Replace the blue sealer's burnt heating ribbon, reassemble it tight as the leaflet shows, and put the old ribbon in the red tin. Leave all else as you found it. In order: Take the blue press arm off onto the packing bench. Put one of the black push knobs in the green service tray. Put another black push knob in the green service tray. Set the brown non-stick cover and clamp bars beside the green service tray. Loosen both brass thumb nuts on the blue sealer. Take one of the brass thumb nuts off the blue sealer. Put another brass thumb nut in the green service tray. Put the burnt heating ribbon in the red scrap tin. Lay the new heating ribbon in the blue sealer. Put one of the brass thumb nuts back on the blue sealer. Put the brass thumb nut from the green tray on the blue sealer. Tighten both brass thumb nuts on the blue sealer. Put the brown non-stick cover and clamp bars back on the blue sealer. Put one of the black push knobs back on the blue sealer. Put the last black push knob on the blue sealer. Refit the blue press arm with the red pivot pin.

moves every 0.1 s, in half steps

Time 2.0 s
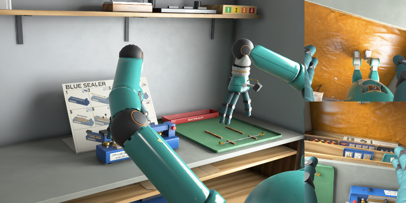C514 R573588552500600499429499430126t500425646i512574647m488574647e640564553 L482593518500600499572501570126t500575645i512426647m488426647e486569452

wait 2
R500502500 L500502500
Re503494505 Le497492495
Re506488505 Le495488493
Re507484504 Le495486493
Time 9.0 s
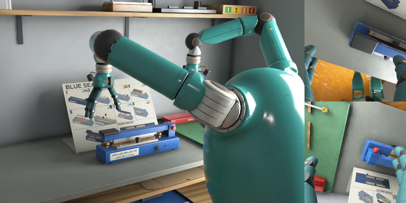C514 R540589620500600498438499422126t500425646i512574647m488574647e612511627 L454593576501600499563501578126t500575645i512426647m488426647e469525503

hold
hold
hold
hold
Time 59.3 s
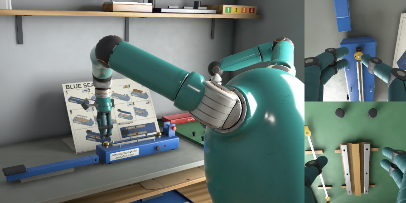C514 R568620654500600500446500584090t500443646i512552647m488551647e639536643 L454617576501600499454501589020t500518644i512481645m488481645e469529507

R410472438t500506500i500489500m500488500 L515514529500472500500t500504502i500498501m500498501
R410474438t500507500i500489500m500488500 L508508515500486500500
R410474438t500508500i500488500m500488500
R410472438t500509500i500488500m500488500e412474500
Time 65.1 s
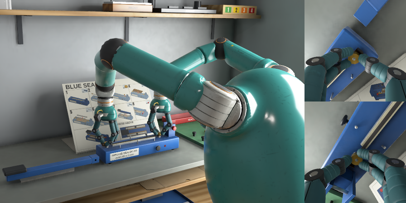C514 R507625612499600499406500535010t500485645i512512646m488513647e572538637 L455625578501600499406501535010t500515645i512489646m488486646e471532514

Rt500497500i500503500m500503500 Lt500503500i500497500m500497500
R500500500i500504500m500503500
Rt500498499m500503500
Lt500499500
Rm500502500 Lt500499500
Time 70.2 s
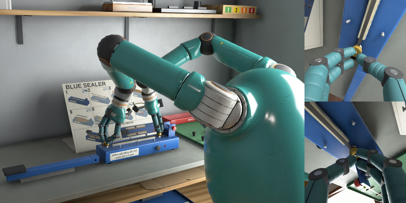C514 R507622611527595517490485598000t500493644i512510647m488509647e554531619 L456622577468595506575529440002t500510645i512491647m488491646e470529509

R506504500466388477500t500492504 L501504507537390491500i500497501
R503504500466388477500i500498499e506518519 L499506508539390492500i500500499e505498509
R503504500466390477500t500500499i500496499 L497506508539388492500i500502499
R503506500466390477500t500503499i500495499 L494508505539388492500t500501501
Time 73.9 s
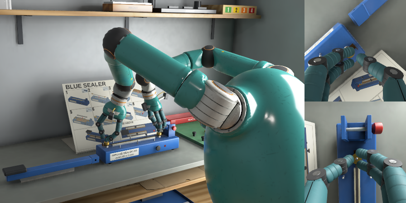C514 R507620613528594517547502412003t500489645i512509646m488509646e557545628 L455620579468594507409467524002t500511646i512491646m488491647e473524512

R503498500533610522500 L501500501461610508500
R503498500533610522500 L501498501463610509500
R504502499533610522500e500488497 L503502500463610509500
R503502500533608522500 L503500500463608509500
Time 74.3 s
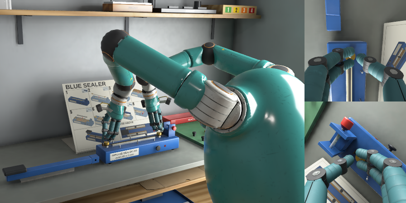C514 R507620613528594517476524406003t500489645i512509646m488509646e557542627 L455620579468595507451477584002t500511646i512491646m488491647e472525511

R501502499531608523500e499484493 L504502502463610506500e497506500
R503502497531610523500 L501502501464610508500
R502500496531610520500e496482490 L503504500463610509500
R502500496531610520500 L503506497463610509500
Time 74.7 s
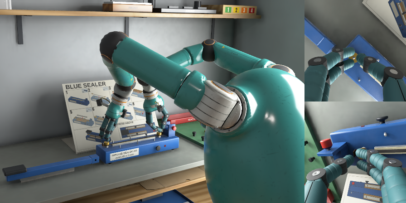C514 R508620612528594517410532471003t500489645i512509646m488509646e557538626 L456621579468595506539507592002t500511646i512491646m488491647e471527511

R499498499533608522500 L501502499464610508500
R500498497533608522500e497478487 L500498497464608508500e499500496
R500500497533610522500 L502500496463608509500
R497500497533608522500e497480484 L501498499463610509500
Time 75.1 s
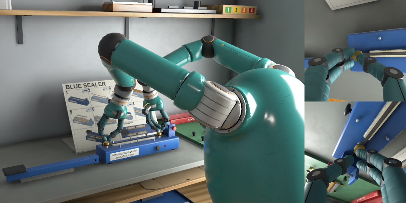C514 R508620612528594517417515554003t500489645i512509646m488509646e556534623 L456621579468595507591529529002t500511646i512491646m488491647e470528510

R499504499531608523500 L500500497463610509500
R496504498531610523500e493482483 L500500497463610509500
R499506499531608520500 L499502496461608508500
R497500500531608520500 L497502497463608506500e497502497
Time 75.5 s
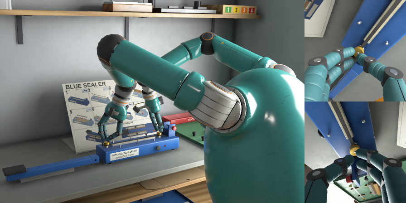C514 R507621611528594517473491596003t500489645i512509646m488509646e554531620 L456621578468594506584531455002t500511646i512491646m488491647e469529509

R496498501533608522500e494478478 L497502500464608508500
R499498501533610522500 L499500499463610509500
R499500501531602520500 L499500499464602508500
R499508501519564512500 L497508500477564504500
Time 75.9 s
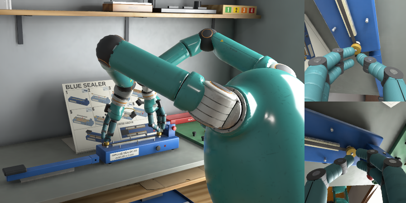C514 R507620612528594517560469574003t500489645i512509646m488509646e553527615 L456621578468595506512511401002t500511646i512491646m488491647e469529508

R500516500e493502493 L499516501
R500514500499496499500 L500514500503498500500
R501508501495482497500t500499501 L501512499506482498500i500499501
R503508500486452491500t500498502 L503512497514452495500i500498502
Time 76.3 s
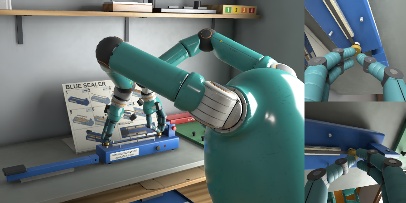C514 R506622611527595517563469571000t500492644i512509646m488509646e552527615 L455622578468594507508510401002t500511646i512492645m488491647e469530508

R506508500477422483500t500497502 L504510499526420493500e502498506
R506508500470402478500t500495503 L503508500533400492500i500496503e504496507
R506508500469392477500t500493503 L501506501536392492500i500494504e502498506
R506506500466388477500t500492504e507518517 L501506504537390491500i500494503
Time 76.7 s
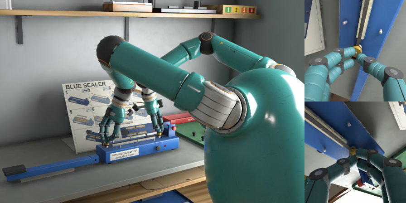C514 R507622611527595518500482598000t500495643i512509647m488509646e553531619 L456622577468595506568528432002t500510645i512491647m488491647e469529509

R506504500466388477500t500490504 L501506507537390491500i500499501
R506504500466388477500t500490504 L499506508539388492500i500501499
R504504502466390477500t500495502i500496499e507520517 L498508507539388492500
R504504502467388475500t500502499 L494508505539388492500t500501501
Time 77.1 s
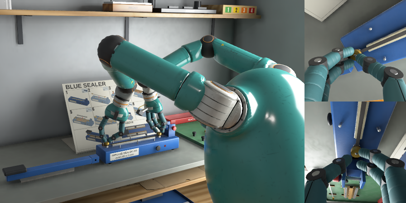C514 R507622612527595517427509568009t500485647i512514648m488509646e555535623 L457622579468595507594531511001t500509644i512490647m488491647e470529510

R503504500467388475500i500493498 L494508502537388491500t500502502e504498507
R506506500467388475500t500504498i500492498 L493506501537388491500
R505508503467388475500t500502499i500490497e503520513 L496506501537388491500t500503502
R507508505467388475500i500489497e504518510 L497506503536388492500
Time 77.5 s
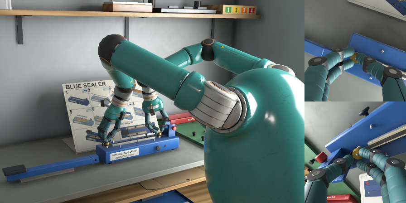C514 R507622612527595517405529489006t500489645i512514648m488509646e556538625 L456622579468595507554512583003t500511646i512490647m488490646e470529510

R505508506467388475500i500489497e504520510 L499506501537388491500t500501500
R507506507467390475500i500489497e502518509 L500504503539390492500t500499499
R504504507469390474500i500489496e502518509 L500506503539388492500
R501502507469388477500i500491497e501516507 L498506504537388491500m500505499
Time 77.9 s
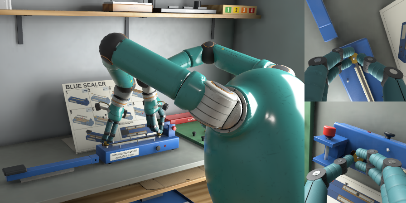C514 R507622612527595517450529418001t500489645i512509647m488506645e557542627 L455622578468595506476486596005t500511646i512490647m488486647e471528511

R500502506469388477500i500492497m500504502 L497508505537388491500
R497504503469390477500i500502500m500506503 L496506504539390492500m500507499
R497506500467390475500i500506502m500507504e497516503 L493508501540388494500m500509498e504494504
R496506498466388477500i500507502m500509504 L493506501540388494500m500510497e507492505
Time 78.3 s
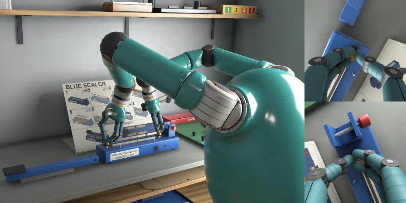C514 R507622613528595517531508405000t500489645i512505645m488503644e557545628 L456622579469595506414469541005t500510646i512492646m488485648e472526511

R497508497466388477500m500512505 L493506501539388492500m500511497
R499508499467388478500m500514506 L493504498537388491500m500511496
R500508497467388475500m500515505 L495504497537388491500i500497502m500510497e507490505
R502508496469390477500m500515506e497512503 L497504497537388494500i500495503m500509496
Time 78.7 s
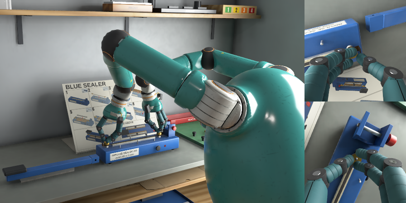C514 R506622612528595517589481459001t500489645i512509646m488505645e557548629 L455622578469595507413474458001t500510646i512495644m488490648e473525512

R502506496470396478500m500515506e500508503 L499502499534394494500i500493503m500509496
R501500499480432486500m500507502 L500500500524432494500i500491504m500498500
R503498497491470492500m500495498 L501498501511470498500i500489505m500494502
R503492500499494499500m500492497 L501492501503492500500i500488505
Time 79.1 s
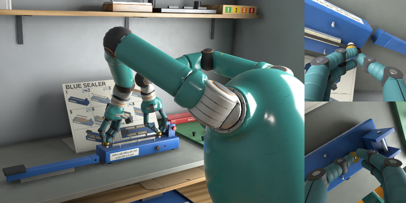C514 R506622612528595517595470511006t500489645i512509646m488517649e557549629 L455622578468594506446487417000t500510645i512496645m488495645e474523512

R501488501m500492497 L501488501500502500500i500488505
R501492501500502500500t500501500 Li500489504m500498501
R500498500 Li500500499
L500502500i500505498
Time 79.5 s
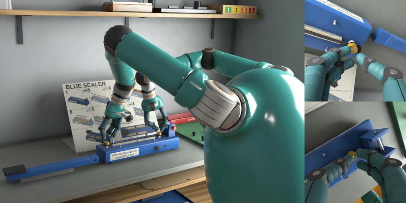C514 R507620612528595517595470510003t500489645i512509646m488510646e557548629 L455620578468594507445487418005t500510645i512484649m488491647e474522512

hold
hold
R499502501514546509500 L499502501484544503500i500502499
R500504503527590519500e499490496 L499502501468590507500
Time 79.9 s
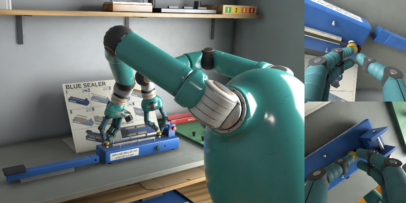C514 R506620612528595517596472497002t500490645i512509646m488509646e557548629 L455620578468594507435483426003t500510646i512490647m488491647e474523512

R500504503531608520500 L497502503463608506500
R503500503531610520500 L497502503464610508500
R503500503533610522500e500488497 L499506501463610509500
R503498503533608522500 L501502504463610509500
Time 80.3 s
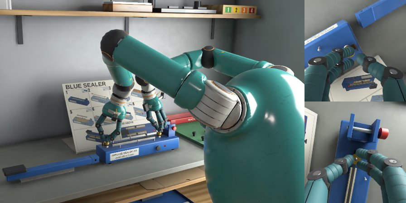C514 R507620613528594517563495423002t500490645i512509646m488509646e557545628 L455620579468595507405468503002t500510646i512491647m488491647e472525511

R503498500531608520500e502482496 L503500503463608509500
R503500500531610520500 L501500501463610509500
R503500500533608522500 L501498501464610508500e499502499
R503500500533608522500 L501500501464610508500
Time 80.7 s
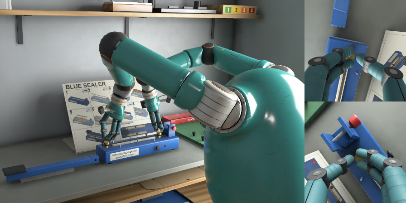C514 R507620613528594517487522403002t500490645i512509646m488509646e557542627 L455620579468595507442475578002t500510646i512491647m488491647e471527510

R503502500533610522500e499484493 L503500503463610509500
R503506497530610522500 L503504500463608509500
R502502496531608523500e499482493 L503504500463608509500
R501500499533608522500 L501504499463608509500
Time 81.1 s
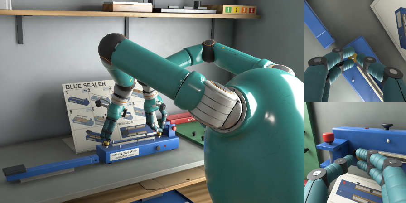C514 R508620613528595517419532452002t500490645i512509646m488509646e557539626 L455621579468595506520500598002t500510646i512491647m488491647e470528510

R500498497531608520500e495480488 L504502499463610509500
R500498497531610520500 L503502497463610506500e499500499
R500498497533610522500 L500500497463610506500
R500498497533608522500 L499496499464608508500
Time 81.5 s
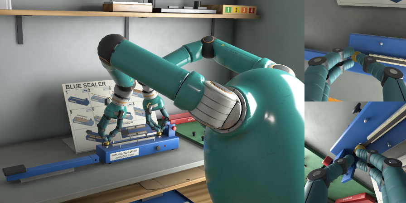C514 R508620612528594517408521534002t500490645i512509646m488509646e556535623 L456620579469595507584524549002t500510646i512491647m488491647e470528509

R500504497533610522500e495484486 L502500496463610509500
R497504497533610522500 L500500497463610509500
R496502498533608522500e493482483 L500500497463610509500
R497504500531608523500 L500504497464608508500
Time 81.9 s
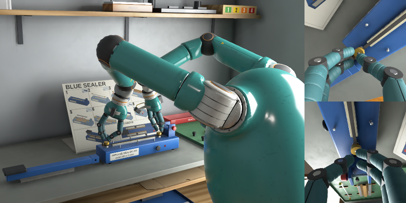C514 R507620611528594517463494593002t500490645i512509646m488509646e555531620 L456620578468595506588532465002t500510646i512491647m488491647e469529508

R499502501533608522500e493480480 L499502499464608508500e499500499
R497498500533608522500 L497500497463610509500
R497498500533610522500e492478475 L497500497463610509500
R499500501529602520500 L497502500464602508500
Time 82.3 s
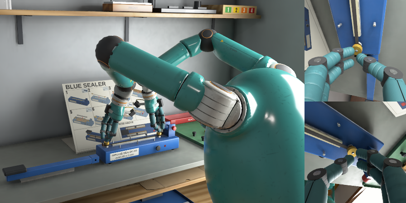C514 R507620612528594517543471585002t500490645i512509646m488509646e553527616 L456621578468595507531517406002t500510646i512491647m488491647e468530508

R499508501519564512500 L497508500477564504500
R499514501507522505500 L500514500
R500514500499496499500 L500514500500498500500
R501510501495482497500t500498501 L501512499504482499500
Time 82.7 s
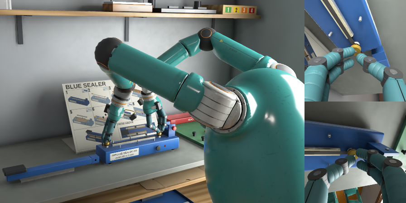C514 R506622611528595517566468568000t500492644i512509646m488509646e552527614 L455622578468594507504509400002t500510646i512491646m488491647e468531508

R504510502485452489500 L501512499514452495500e502500506
R506508500477420483500t500496502 L501512499526420493500e503498503
R506510500471400480500t500494502 L503508500533400492500i500497503e501500504
R507508499469392477500t500493503e506520519 L501506501536392492500i500495503e501502504
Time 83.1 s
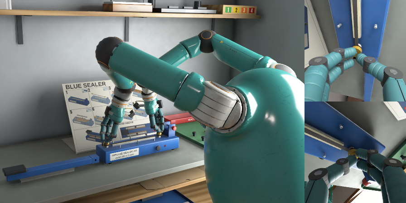C514 R506622611527595518521477595000t500494643i512509646m488509646e553529617 L456622578468595506553523418001t500510645i512493646m488491647e469530508

R507506499467390475500t500491504e506520519 L501506504537390491500
R507504502466390477500t500490505 L501506507539390492500i500499500
R504506502466388477500t500491504 L499506508539388492500t500501501
R504504502467388475500i500497499e506518516 L497506508539388492500t500501501i500501499e505500509
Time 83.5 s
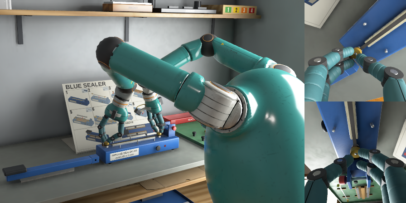C514 R507622612527595517442501582007t500487647i512513647m488509646e555534622 L457622578468595506594532490002t500510645i512490647m488491647e469531509

R504504502467388475500t500501499i500495499 L495508507539388492500e505498509
R504506499467388475500t500504498i500494499 L496508504539388492500e504500507
R506508500466388474500i500492498 L494508502537388491500e501502504
R507510502466388474500t500503499 L494506502537388491500t500503502e501500504
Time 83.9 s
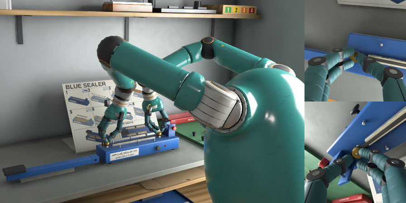C514 R507621612527595518404525510006t500488646i512514648m488509646e556537624 L456622579468595507570518569002t500510645i512491646m488490646e470530510

R507510505467388475500i500490498 L497506503537388491500
R507506507467390475500i500489498 L500506503537390491500t500501500
R507504507467388475500i500489497m500501501e502518509 L500504503537388491500t500499499
R504504507469388477500i500489496e501512504 L500506503537388491500m500504499
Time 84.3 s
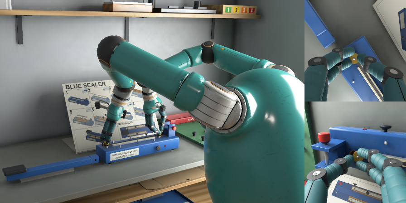C514 R507622612527595517434531432002t500490645i512510648m488507645e557541627 L455622579468595506496492600006t500511646i512491646m488487647e470529510

R499504508469388477500i500491496m500503502e501514504 L498508504539388492500m500506499
R498504507467390475500m500505503 L498508504539390492500m500507499
R497504503467390475500i500499499m500506503 L496510504539390492500m500509498e503498503
R497506500467388478500i500505502m500508504 L493508501539388492500m500510498e504496504
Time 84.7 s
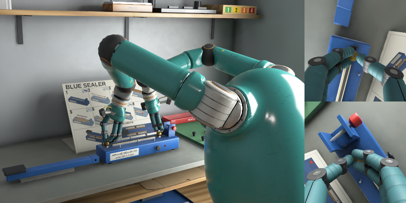C514 R507622613528595517510515402000t500490645i512502644m488503644e557544628 L456622579469595506425472560005t500511645i512491646m488485648e470529510

R497506497467388478500i500507502m500510504 L492506499539388492500m500511497e503496503
R497508497467388475500m500512505 L493504498539386492500m500512496
R500510497467388475500i500503501m500514505e497516503 L493504498539388492500i500498502
R500508497466388477500m500516506e500512503 L493502498537388494500i500496503m500512496
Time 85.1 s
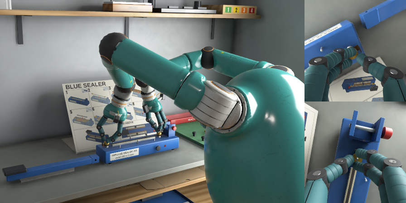C514 R506622613528595517580487441000t500490645i512509646m488503644e557547628 L455622578469595507407471477001t500511645i512494645m488490647e471527510

R503508497467388478500m500517506e500512503 L497504497536388492500i500495503m500509496
R503506497470394478500m500515506e500512503 L497504497536394492500i500493504
R504502499481430485500m500508503 L500502500524432494500i500491504m500498500
R503500497491470492500m500495498 L501498501510470496500i500489505m500494502
